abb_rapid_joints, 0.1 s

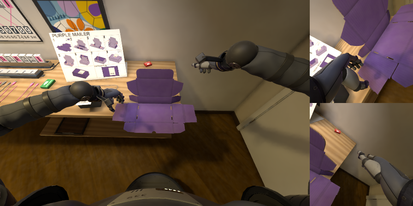R joints 89 59 -83 118 55 -75 64, 562 -229 999, 8 0 -100, 100 -2 8, 0, tips 64 95 80, 23 80 105, 5 84 111, -14 78 105, -40 123 85. L joints 61 62 -74 119 55 -56 34, 503 202 860, -3 1 -100, -88 47 3, 50, tips 15 -14 124, 21 -79 125, 4 -79 125, -12 -80 122, -27 -81 109. Torso joints 659. Base. Head 0 52. Camera 134 0 1362, 61 0 -79, 0 -100 0
T_ROB_R: MoveAbsJ [89.1,58.6,-83.3,117.6,55.5,-75.0,63.5], vmax, fine, tool0;
T_ROB_R: g_MoveTo 0.0;
T_ROB_R: Set_thumb [64.2,95.4,79.7];
T_ROB_R: Set_index [23.3,80.3,104.8];
T_ROB_R: Set_middle [4.8,84.1,111.1];
T_ROB_R: Set_ring [-13.7,78.2,105.3];
T_ROB_R: Set_little [-39.9,122.7,85.0];
T_ROB_L: MoveAbsJ [60.7,61.8,-74.1,118.6,54.5,-56.2,33.7], vmax, fine, tool0;
T_ROB_L: g_MoveTo 49.8;
T_ROB_L: Set_thumb [14.9,-14.4,124.4];
T_ROB_L: Set_index [21.4,-79.3,125.2];
T_ROB_L: Set_middle [4.2,-79.1,125.3];
T_ROB_L: Set_ring [-12.4,-79.8,121.7];
T_ROB_L: Set_little [-27.4,-81.3,108.8];
Set_torso [658.6];
Set_base [0.0,0.0,0.0];
Set_head [0.1,52.0];

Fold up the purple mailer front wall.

T_ROB_R: MoveAbsJ [88.9,58.2,-83.5,116.7,55.4,-74.6,63.2], vmax, fine, tool0;
T_ROB_R: Set_thumb [64.0,95.9,79.9];
T_ROB_R: Set_index [23.4,80.4,105.1];
T_ROB_R: Set_middle [4.8,84.0,111.1];
T_ROB_R: Set_little [-39.9,122.4,85.4];
T_ROB_L: MoveAbsJ [60.8,61.3,-74.2,117.7,54.7,-56.0,33.3], vmax, fine, tool0;
T_ROB_L: g_MoveTo 50.4;
T_ROB_L: Set_thumb [15.0,-14.1,124.4];
T_ROB_L: Set_index [21.5,-79.6,125.2];
T_ROB_L: Set_middle [4.2,-79.0,125.4];
T_ROB_L: Set_ring [-12.4,-79.4,121.7];
T_ROB_L: Set_little [-27.4,-81.5,108.7];
Set_base [-33.0,0.0,-0.1];
Set_head [-0.1,52.0];
